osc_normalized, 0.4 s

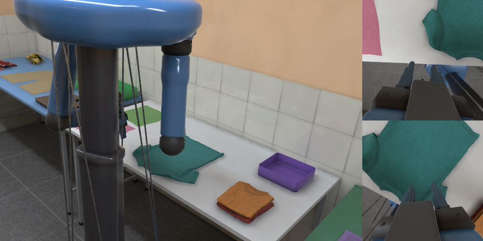R 342 -148 138, 26 -1 -97, 34 -93 10, 44. L 326 152 137, 25 0 -97, -56 -82 -14, 43. Base. Camera -1140 -636 953, 87 28 -40, 32 -94 5

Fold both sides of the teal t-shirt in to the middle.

[0.428, 0.088, -0.016, 0.032, 0.012, -0.264, 0.07, 0.123, -0.088, -0.012, -0.003, 0.075, 0.051, 0.08, 0.000, 0.000, 0.000]
